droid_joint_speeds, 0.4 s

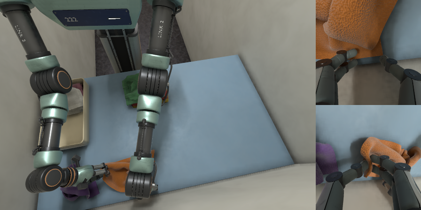R joints 36 -11 54 16 -89 -117, 589 -44 62, -2 41 -91, -54 76 36, 0, tips 0 -7 142, 12 10 145, -12 10 145. L joints 43 -11 41 -6 -76 -87, 646 120 38, 13 -5 -99, 9 100 -4, 44, tips 0 31 146, 12 -30 147, -12 -30 147. Torso joints 756. Base. Camera 581 188 760, -40 1 -92, 3 100 0

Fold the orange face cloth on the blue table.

[0.00, 0.00, -0.01, 0.00, 0.00, 0.00, 1.00, 0.000, 0.000, 0.000, 0.000, 0.000, 0.000, 0.000, 0.000, 0.000, 0.19, 0.03, -0.49, 0.04, 0.29, -0.03, 0.65, 0.000, 0.000, 0.000, 0.000, 0.000, 0.000, 0.000, 0.000, 0.000, 0.000, 0.000, 0.000, 0.000]
